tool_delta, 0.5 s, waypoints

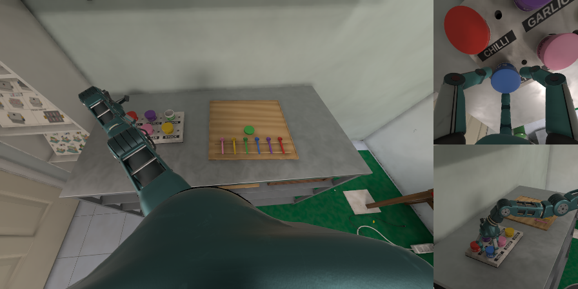R -459 567 462, 1 100 -1, 53 -1 -85, 59, tips 0 -38 152, 32 19 152, -33 19 152. Base. Camera 639, 0 84 54, 100 0 0

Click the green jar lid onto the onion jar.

R511501483498500506513t500493500i506503501m495503501
